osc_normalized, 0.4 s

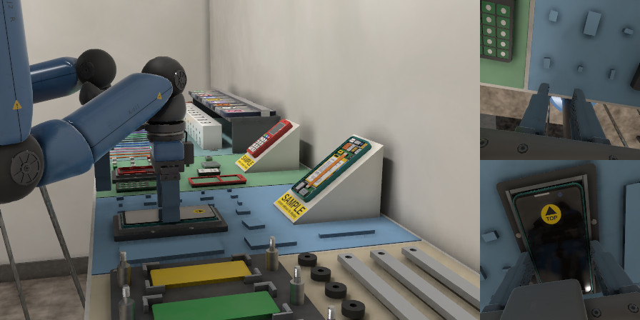R 300 3 28, 0 0 -100, 2 -100 0, 76. L 186 162 39, 0 0 -100, 1 -100 0, 30. Base. Camera 224 -891 314, 22 95 -22, 97 -23 0

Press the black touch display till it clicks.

[0.000, 0.000, 0.012, 0.000, 0.000, 0.000, 0.18, 0.000, 0.000, 0.000, 0.000, 0.000, 0.000, 0.36, 0.000, 0.000, 0.000]
